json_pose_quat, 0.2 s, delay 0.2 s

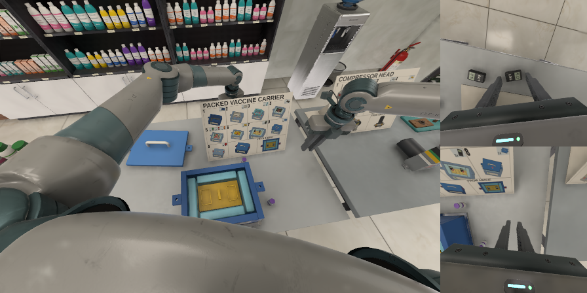R 502 -287 177, 0 1 -100, 15 -99 0, 18. L 745 66 41, 0 0 -100, 64 -77 0, 66. Base. Camera 125 11 692, 52 10 -85, 18 -98 0
{"right": {"position": [0.502, -0.287, 0.177], "rotation": [0.002, -0.997, -0.078, -0.001], "gripper": 0.018}, "left": {"position": [0.745, 0.066, 0.041], "rotation": [0.001, -0.941, -0.338, 0.002], "gripper": 0.066}, "base": [0.000, 0.000, 0.000]}

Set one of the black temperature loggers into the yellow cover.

{"right": {"rotation": [0.002, -0.997, -0.078, 0.000]}, "left": {"position": [0.746, 0.066, 0.021], "rotation": [0.001, -0.938, -0.346, -0.002]}}
